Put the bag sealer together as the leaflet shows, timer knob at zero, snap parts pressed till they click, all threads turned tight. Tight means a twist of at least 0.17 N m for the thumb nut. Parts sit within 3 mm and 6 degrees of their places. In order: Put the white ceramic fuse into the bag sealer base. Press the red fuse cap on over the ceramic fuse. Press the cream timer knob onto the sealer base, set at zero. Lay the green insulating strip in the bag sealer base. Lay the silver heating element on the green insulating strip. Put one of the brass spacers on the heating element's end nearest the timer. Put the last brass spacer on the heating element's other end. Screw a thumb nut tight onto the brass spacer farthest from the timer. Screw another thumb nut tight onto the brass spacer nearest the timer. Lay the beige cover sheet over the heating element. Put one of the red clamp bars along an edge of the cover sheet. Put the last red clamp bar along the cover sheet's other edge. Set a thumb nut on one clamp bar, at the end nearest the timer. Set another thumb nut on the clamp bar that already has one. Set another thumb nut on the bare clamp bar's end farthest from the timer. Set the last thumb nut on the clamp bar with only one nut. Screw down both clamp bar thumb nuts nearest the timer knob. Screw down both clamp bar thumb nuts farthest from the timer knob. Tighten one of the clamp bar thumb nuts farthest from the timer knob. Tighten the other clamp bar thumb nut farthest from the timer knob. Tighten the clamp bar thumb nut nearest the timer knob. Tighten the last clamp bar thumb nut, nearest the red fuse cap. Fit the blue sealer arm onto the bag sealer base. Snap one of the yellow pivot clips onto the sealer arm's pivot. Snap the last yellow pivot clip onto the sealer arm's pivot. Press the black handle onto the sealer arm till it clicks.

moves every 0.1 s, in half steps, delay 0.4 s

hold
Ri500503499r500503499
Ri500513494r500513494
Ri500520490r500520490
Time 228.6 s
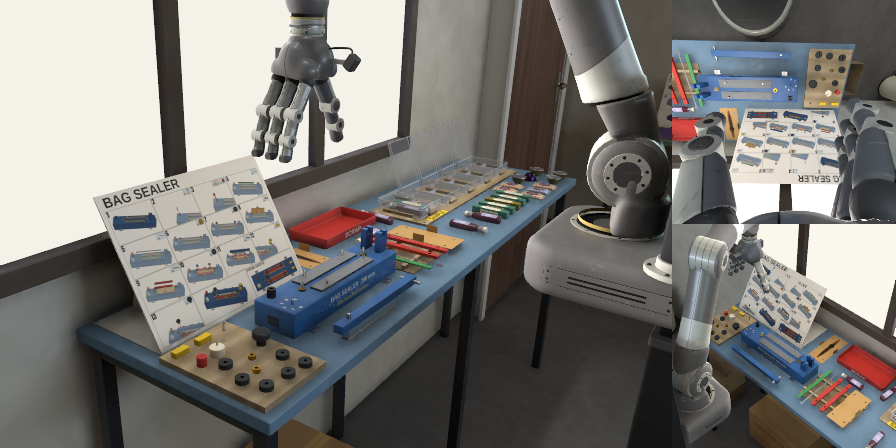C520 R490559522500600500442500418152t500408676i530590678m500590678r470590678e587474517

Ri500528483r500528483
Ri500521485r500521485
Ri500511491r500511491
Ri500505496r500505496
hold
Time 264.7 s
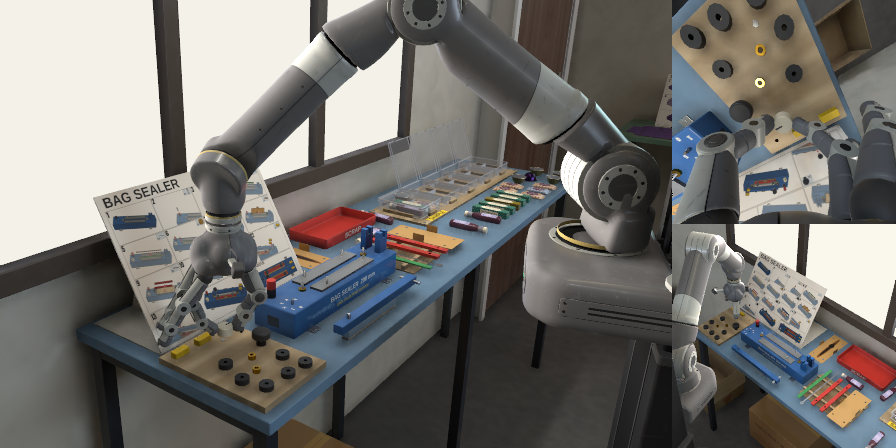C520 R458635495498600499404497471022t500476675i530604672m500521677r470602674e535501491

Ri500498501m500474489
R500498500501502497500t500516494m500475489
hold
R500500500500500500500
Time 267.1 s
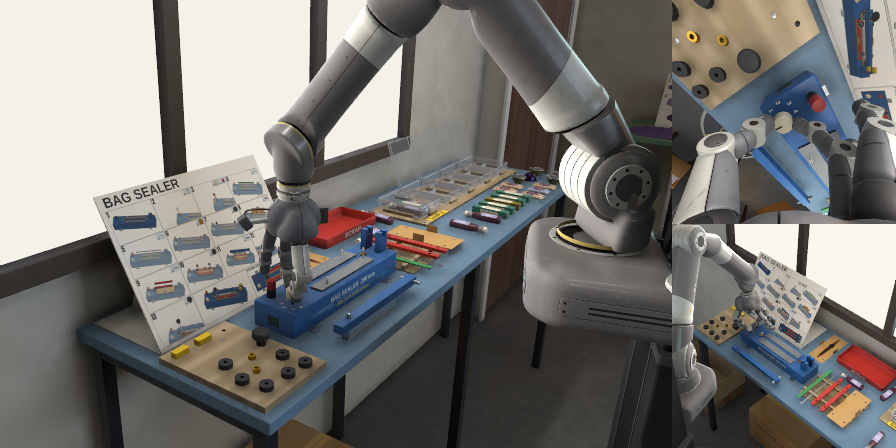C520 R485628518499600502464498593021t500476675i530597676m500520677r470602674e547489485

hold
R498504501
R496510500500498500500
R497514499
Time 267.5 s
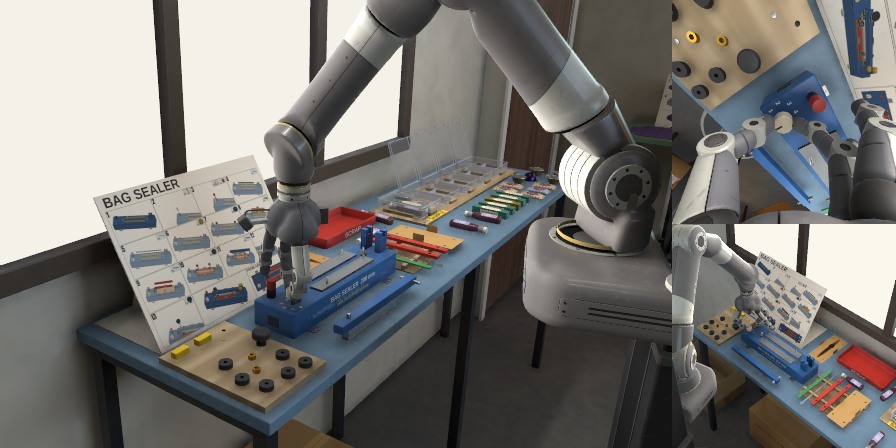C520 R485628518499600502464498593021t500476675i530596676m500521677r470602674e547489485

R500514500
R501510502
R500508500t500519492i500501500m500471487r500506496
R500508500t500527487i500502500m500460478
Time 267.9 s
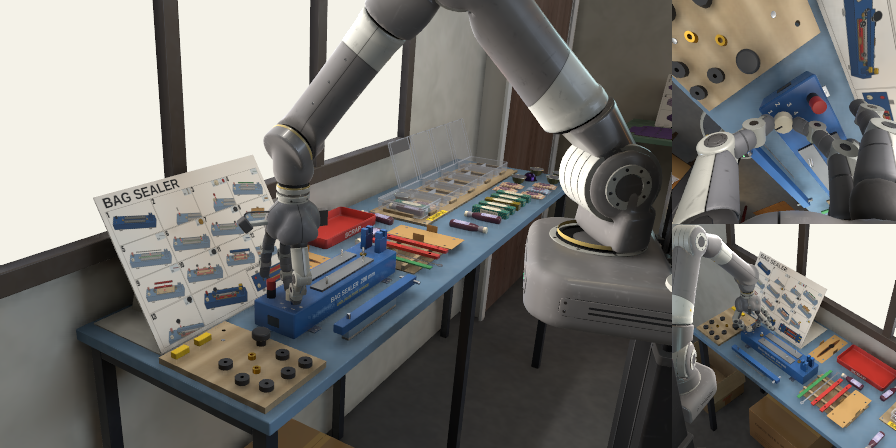C520 R484630518499600502464498593021t500476675i530594676m500521677r470602674e546490486

R500510500t500528487i500501500m500458477
R501514502t500529487m500457476
R501516502t500528487i500499500
R501516502
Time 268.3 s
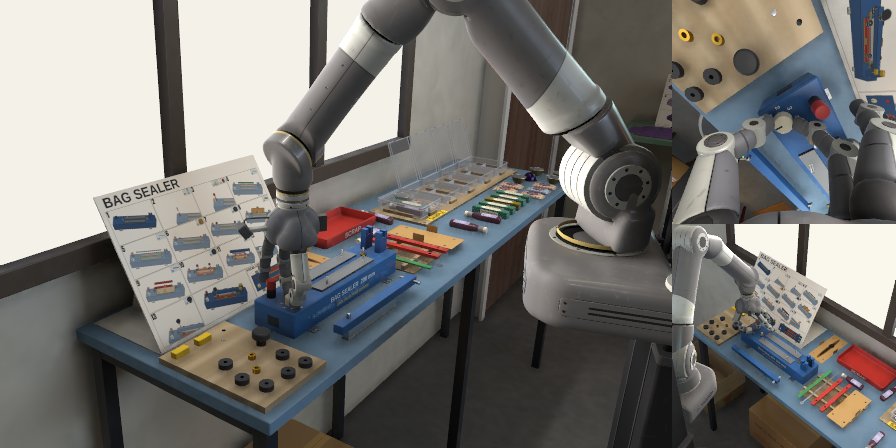C520 R484632518499600502463498593021t500476675i530594676m500521677r470602674e545490486

R501518502
hold
hold
R499510503
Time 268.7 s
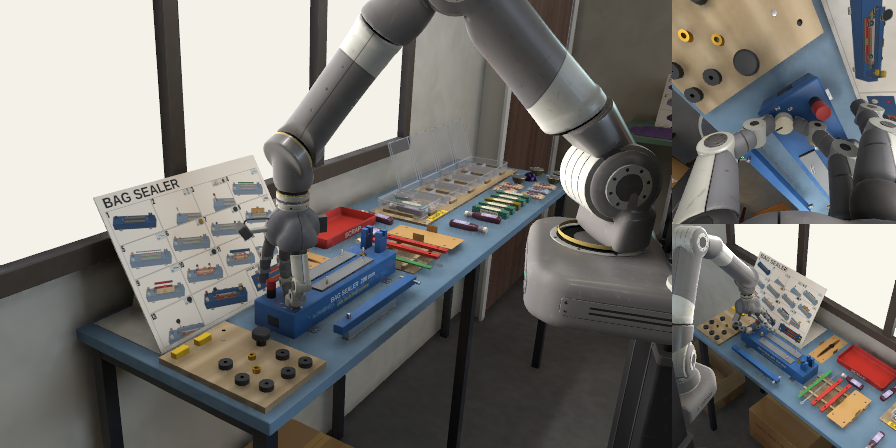C520 R484632518499600502464498593020t500477674i530595676m500521677r470604673e545491486

R499502503
R501496502
R501494502
R501494502
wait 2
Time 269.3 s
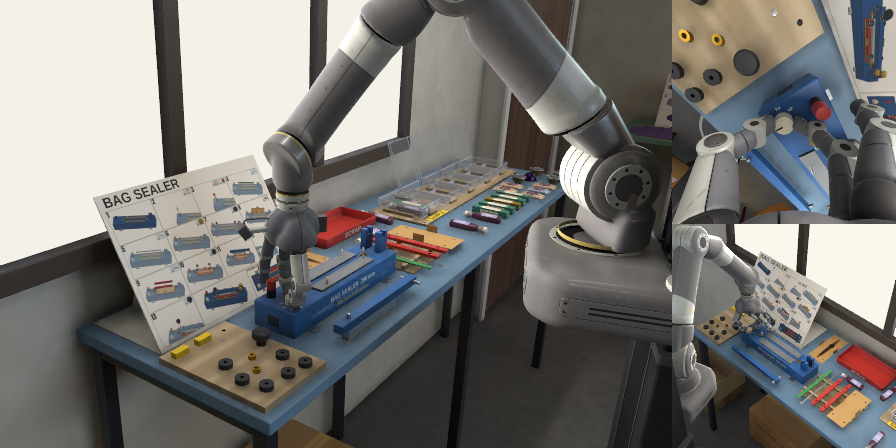C520 R484632518499600502463498593020t500477674i530595676m500521677r470604673e545491486

hold
R501494502
R501488502
R498486501
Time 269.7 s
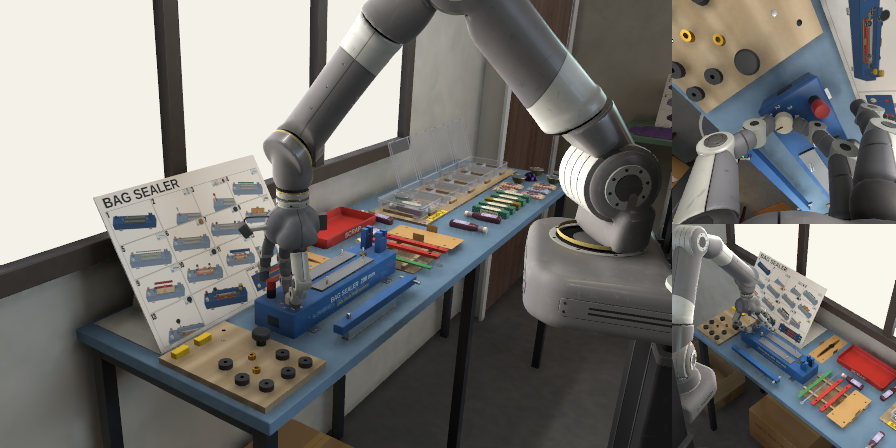C520 R484631518499600502464498593020t500477674i530595676m500521677r470604673e545490486

R498490501
R500494500
hold
hold
hold
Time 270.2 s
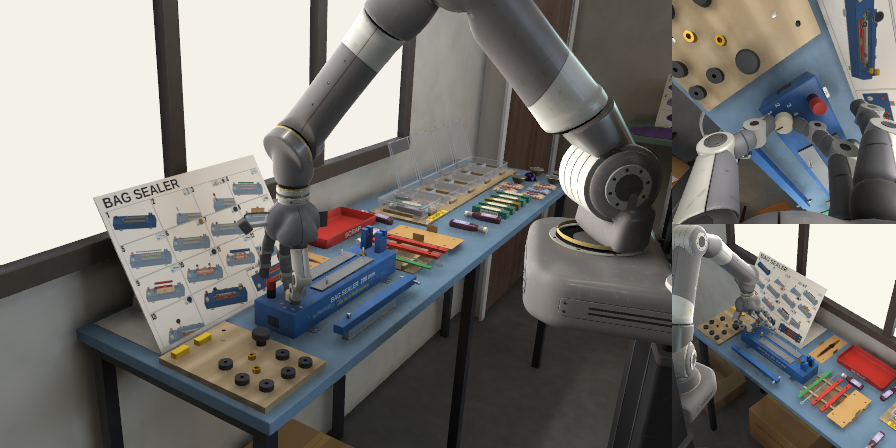C520 R485629518499600502464498593020t500477674i530595676m500521677r470604673e546489486

R501504497
R500510496
R499514498500498500500
R500514500
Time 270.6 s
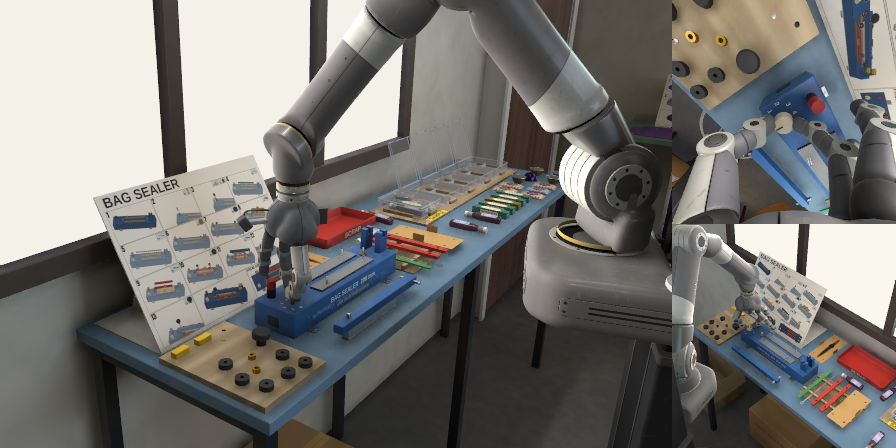C520 R484628518499600502464498593020t500477674i530595676m500521677r470604673e547489486

R500512500
R500510500
R500508500
R500510500
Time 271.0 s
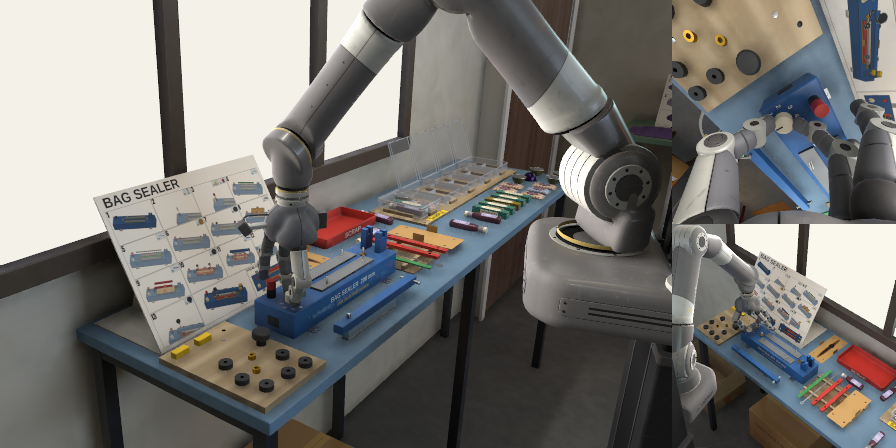C520 R484631518499600502463498593020t500477674i530595676m500521677r470604673e546490486

R500516500
R500518500
R500520500
R500522500
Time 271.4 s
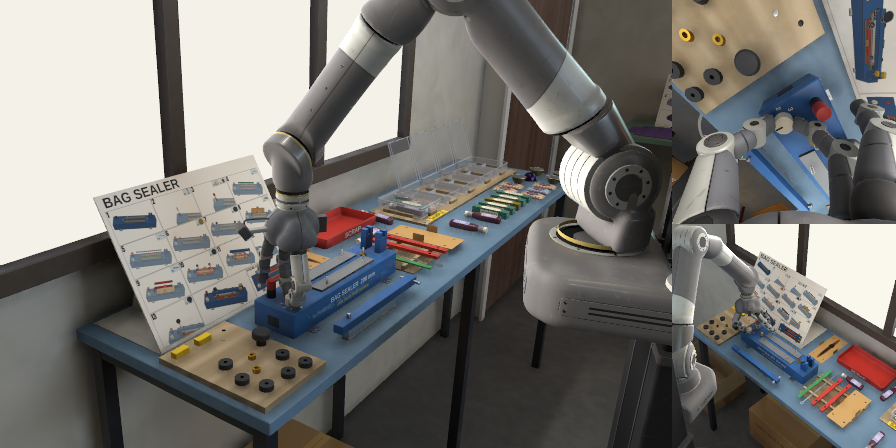C520 R484632518499600502463498593020t500477674i530595676m500521677r470604673e545491486

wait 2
R501512502
R501504502
R501496502
R500492500
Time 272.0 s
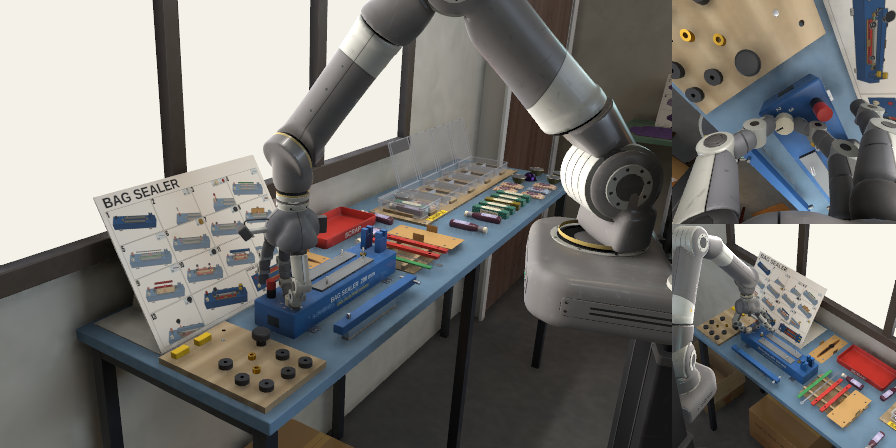C520 R484632518499600501463498593020t500478674i530595676m500521677r470604673e544491486

R500492500
hold
hold
hold
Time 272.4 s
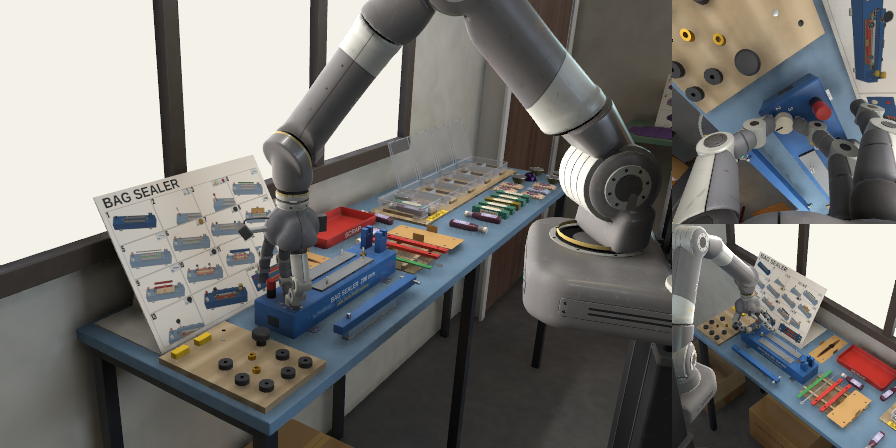C520 R484632518499600502463498593020t500477674i530595676m500521677r470604673e545491486

R500496500
R500490500
R500488500
R500490500
R500494500
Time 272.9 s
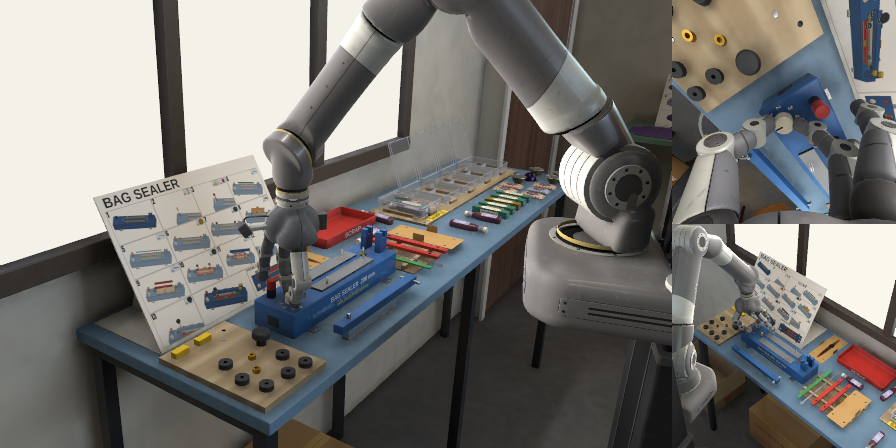C520 R484631518499600502463498593020t500477674i530595676m500521677r470604673e546490486

R500496500
hold
hold
hold
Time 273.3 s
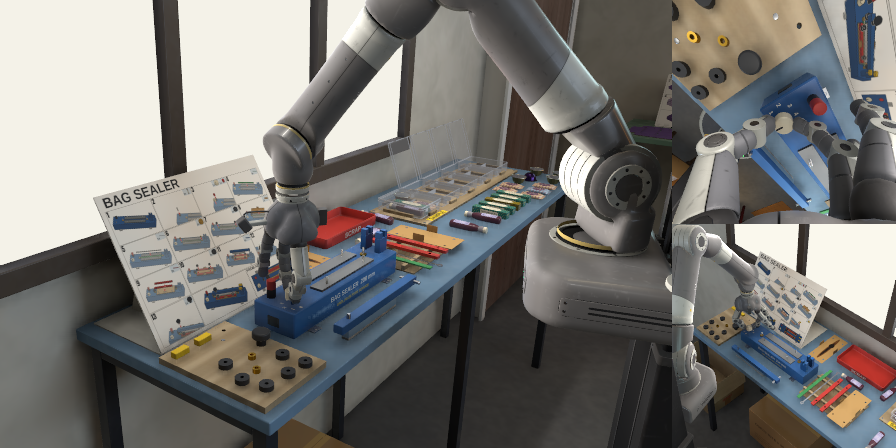C520 R484629518499600502463498593020t500477674i530595676m500521677r470604673e547489485

R500506500
R501512502
R501514502
R500514500
R500512500
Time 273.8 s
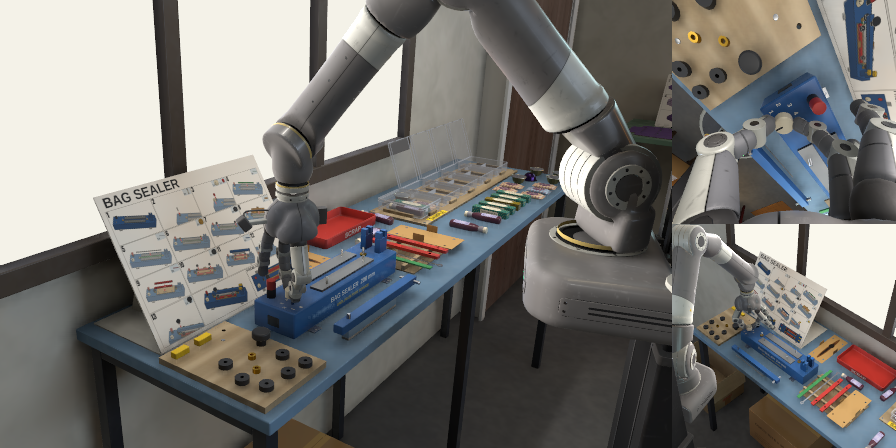C520 R484628518499600502463498593020t500477674i530595676m500521677r470604673e547489485

R500510500
R500510500
R500512500
R500518500
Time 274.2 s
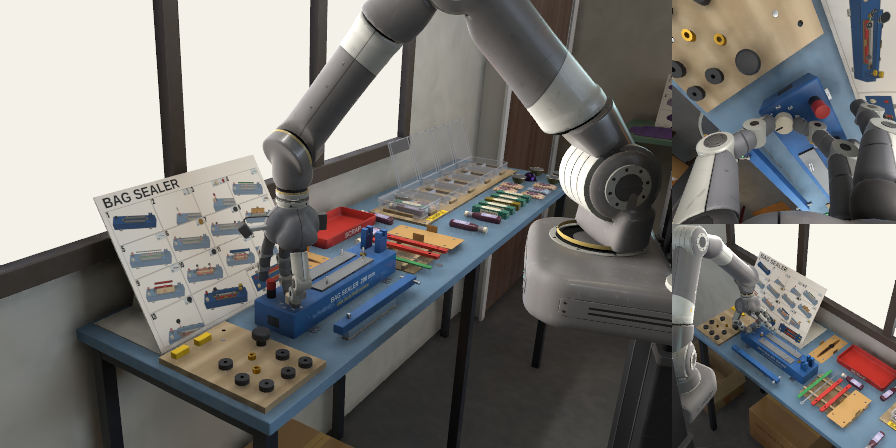C520 R484631518499600502463498593020t500477674i530595676m500521677r470604673e545490486

R500522500
R501524502
R501526502
hold
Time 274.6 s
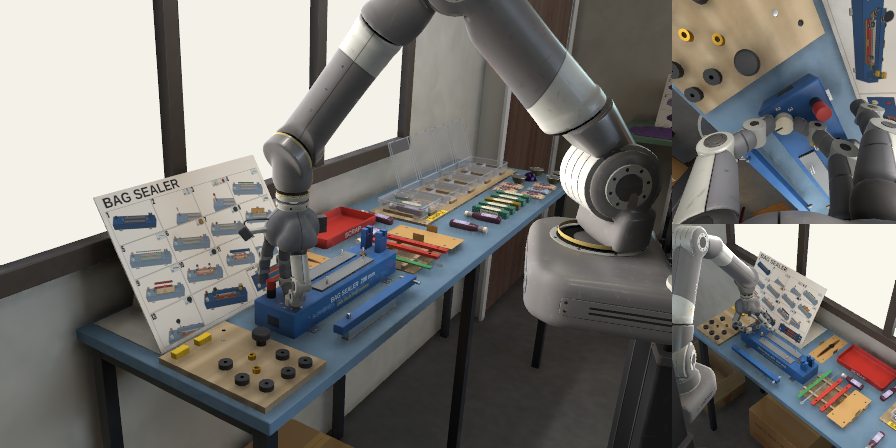C520 R484632518499600502463498593020t500478674i530595676m500521677r470604673e544491486

hold
R500516500
R500506500
R501496502
R501492502
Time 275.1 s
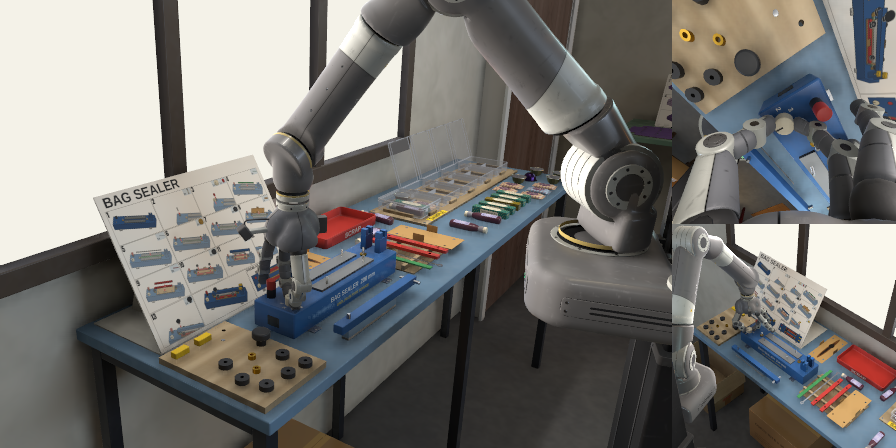C520 R484632518499600501463499593020t500478674i530595676m500521677r470604673e544491487

R500492500
hold
hold
hold
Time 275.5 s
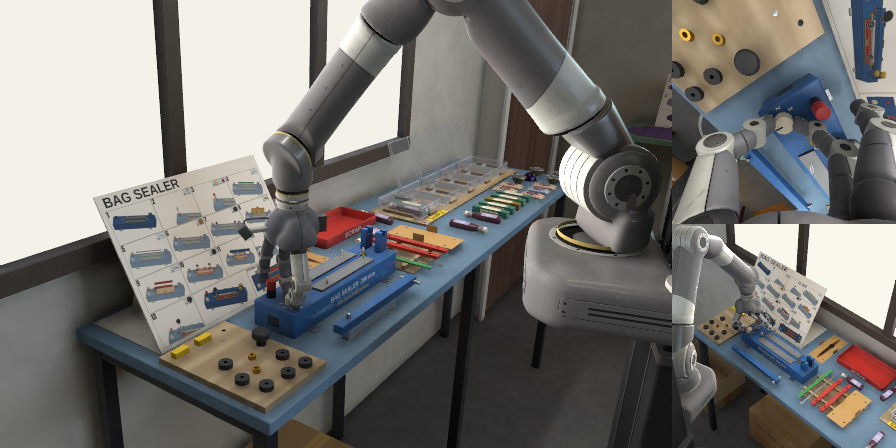C520 R484632518499600502463498593020t500477674i530595676m500521677r470604673e545491486

R500494500
R500490500
R500488500
R500490500
R500494500
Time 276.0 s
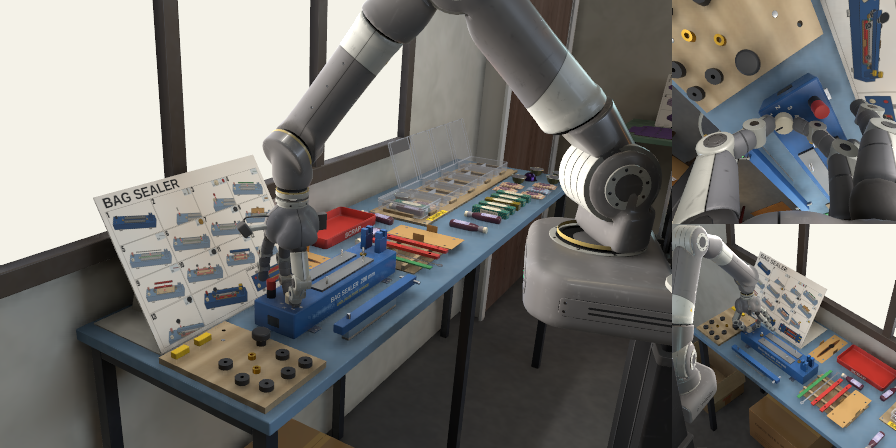C520 R484631518499600502463498593020t500477674i530595676m500521677r470604673e546490486

hold
hold
R500506500
R500510500
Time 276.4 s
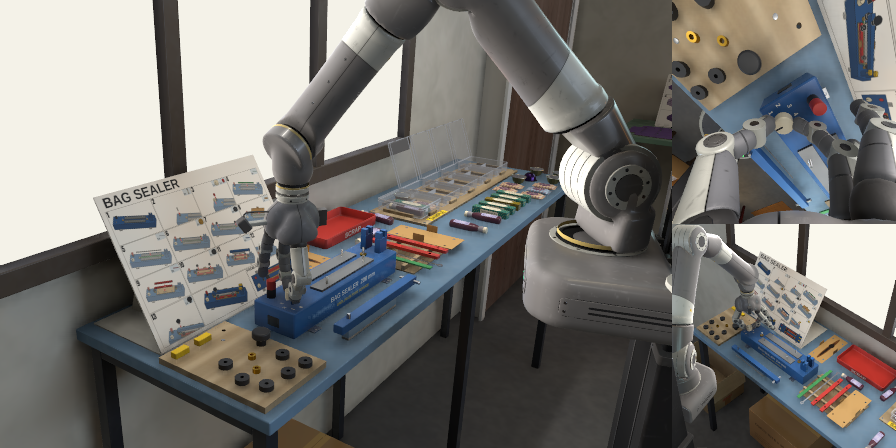C520 R484629518499600502463498593020t500477674i530595676m500521677r470604673e547489486

R500512500
R500512500
R501512502
R501510502
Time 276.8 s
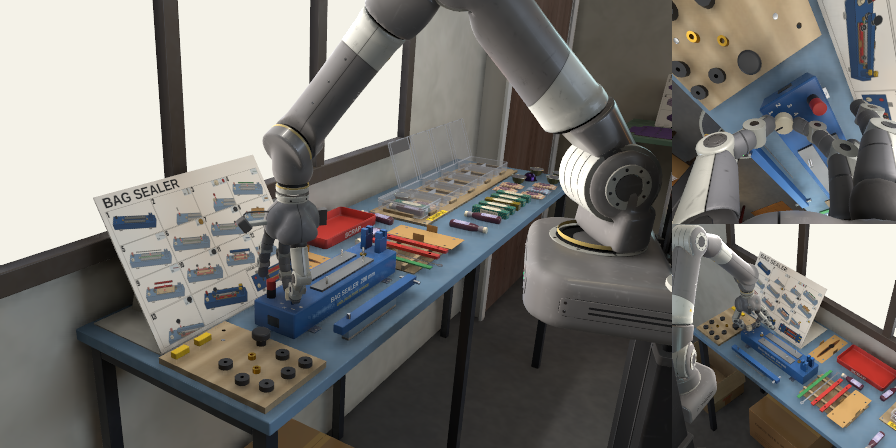C520 R484629518499600502463498593020t500477674i530595676m500521677r470604673e547489486

R500512500
R500516500
R500520500
R500524500
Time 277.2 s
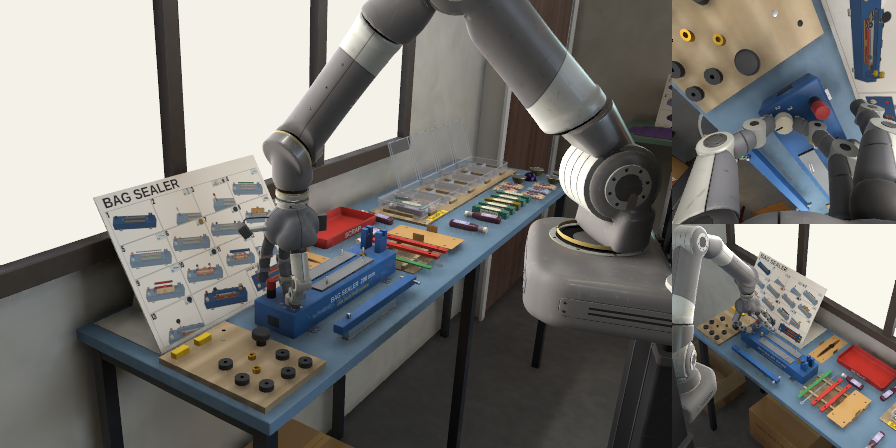C520 R484632518499600502463498593020t500477674i530595676m500521677r470604673e545490486

R500528500
R500530500
hold
hold
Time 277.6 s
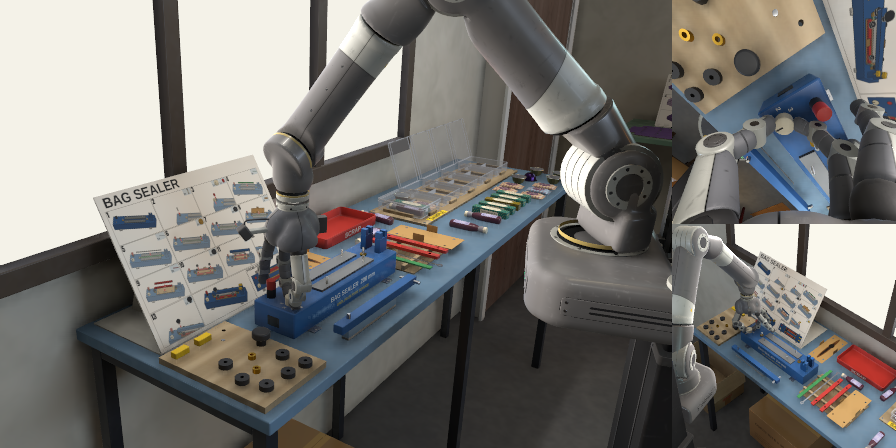C520 R484632518499600501463498593020t500478674i530595676m500521677r470604673e544491486

R500518500
R500506500
R500496500
R500490500
R500492500
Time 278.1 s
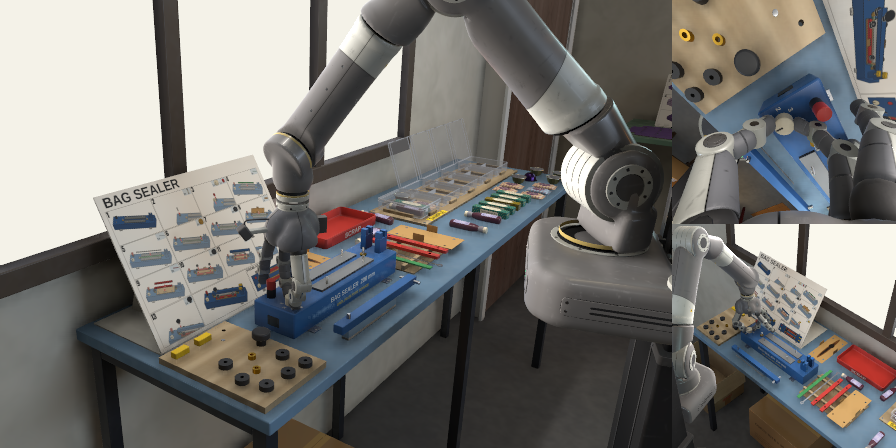C520 R484632518499600501463499593020t500478673i530595676m500521677r470604673e544491487

hold
hold
R500494500
R500488500
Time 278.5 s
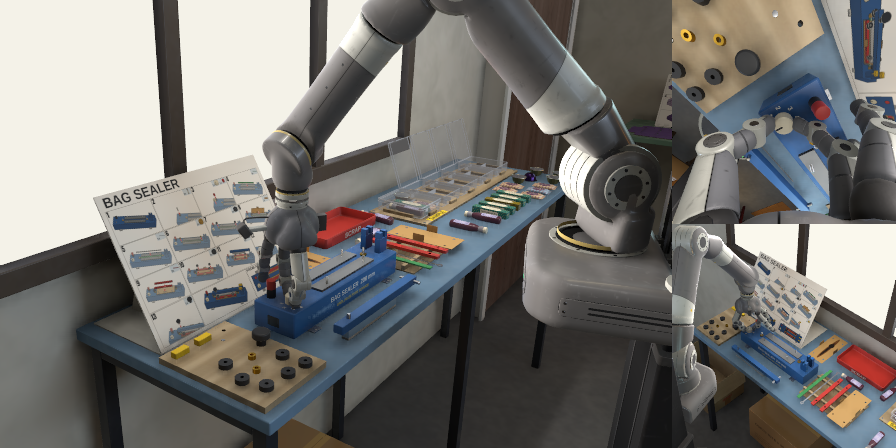C520 R484631518499600502463498593020t500477674i530595676m500520677r470604673e545490486

R501488502
R501490502
R500494500
hold
hold
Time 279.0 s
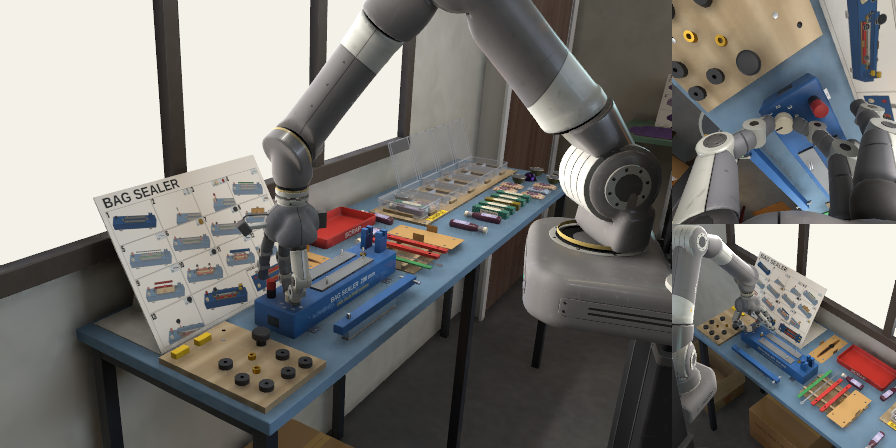C520 R484630518499600502463498593020t500477674i530595676m500520677r470604673e546489486

R500500500
hold
hold
R500504500
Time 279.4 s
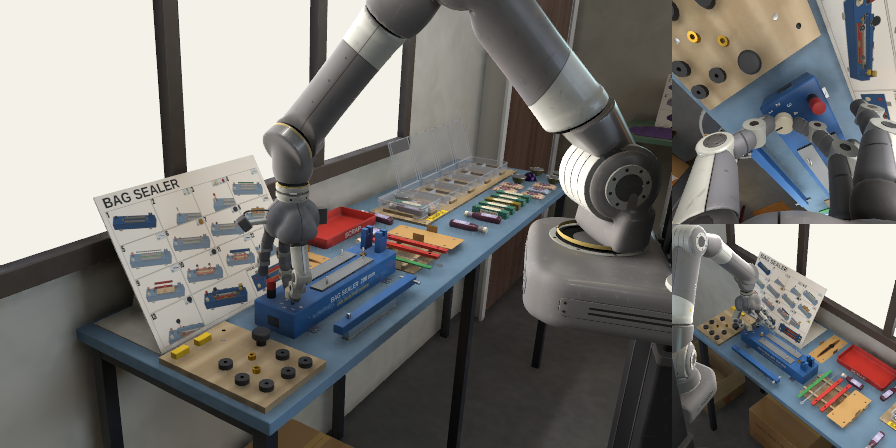C520 R484628518499600502463498593020t500477674i530595676m500520677r470604673e547489486

R500510500
R500514500
R500514500
R500512500
R500510500
R500508500
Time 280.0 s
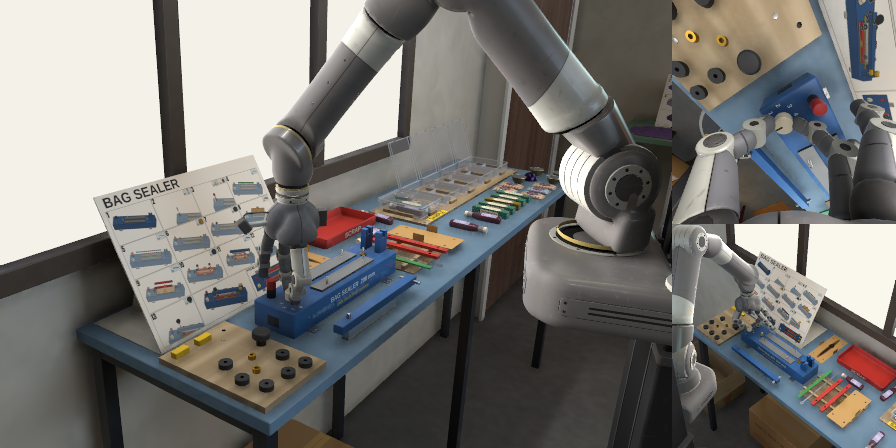C520 R484630518499600502463498593020t500477674i530595676m500520677r470604673e546489486

R500506500
R500508500
R500508500
hold
